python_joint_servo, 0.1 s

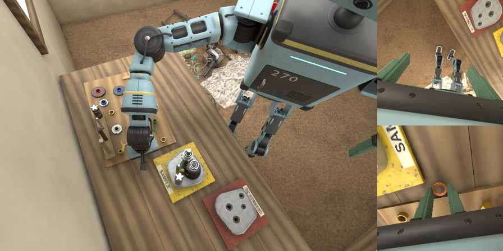R joints 94 60 -103 80 -94 62 -22, 490 -456 787, 0 0 -100, 69 -72 0, 26. L joints 120 40 -66 113 110 -114 79, 395 177 1181, 0 0 -100, 0 -100 0, 110. Torso joints 459. Base. Camera 724 -252 1624, -47 -9 -88, -34 93 9
right.servo_j([1.648, 1.055, -1.802, 1.399, -1.633, 1.088, -0.392])
right.gripper.move(0.026)
left.servo_j([2.090, 0.691, -1.157, 1.965, 1.918, -1.991, 1.378])
left.gripper.move(0.110)
torso.move(0.459)
base.move(0.000, 0.000, 0.000)

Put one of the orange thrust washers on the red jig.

right.servo_j([1.695, 0.987, -1.793, 1.375, -1.618, 1.145, -0.289])
right.gripper.move(0.000)
left.servo_j([2.087, 0.692, -1.158, 1.963, 1.916, -1.990, 1.376])
